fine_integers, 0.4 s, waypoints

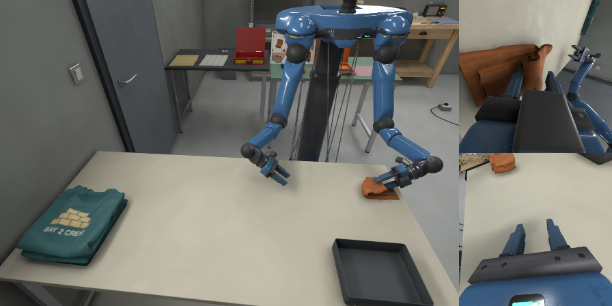R 553 -269 56, 26 81 -53, 95 -30 0, 45. L 553 163 48, 8 -85 -52, -7 -53 85, 47. Base. Camera 1444 -433 907, -78 -9 -62, -9 100 -3
55272,-26861,5626,-18882,-13825,-10479,4542,55332,16251,4798,21221,-306,1229,4718,0,0,0

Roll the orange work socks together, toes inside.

55272,-26863,5623,-18882,-13825,-10479,4542,55178,17669,6249,21352,-311,1225,4717,-3,5,0
